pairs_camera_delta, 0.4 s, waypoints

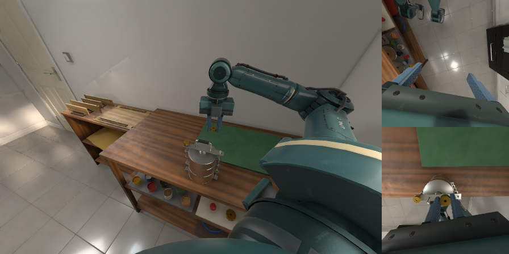R 87 5 492, 1 81 58, 99 8 -12, 24. L -464 171 131, 0 81 59, -79 36 -50, 110. Base. Head -38 36. Camera 549, 0 -81 -59

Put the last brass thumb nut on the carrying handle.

R: position x=+0 y=+0 z=+0 rotation rx=+0.0 ry=+0.0 rz=-0.1 grip=-24 | L: position x=+0 y=+0 z=-1 rotation rx=+0.1 ry=+0.0 rz=+0.0 | base forward=-15 left=+52 turn_left=-6.0
